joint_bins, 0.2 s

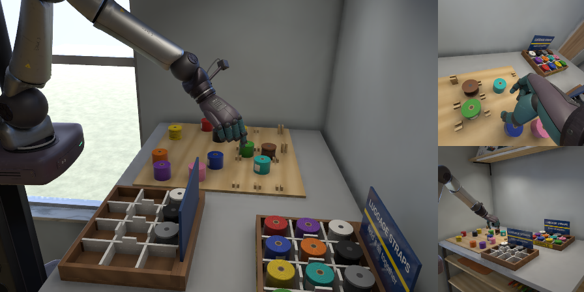R joints 23 28 34 102 -71 36 114, 626 -7 93, 26 22 -94, 63 -77 0, 31, tips 15 15 124, 15 78 126, 7 44 74, -10 40 66, -21 39 60. Torso joints 598. Base. Camera 576 -857 455, 1 91 -41, 100 0 2

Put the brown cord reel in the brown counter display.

117 148 131 100 127 142 122 82 128 128 128 128 128 128 128 128 128 128 128 128 128 128 128 128 128 128 128
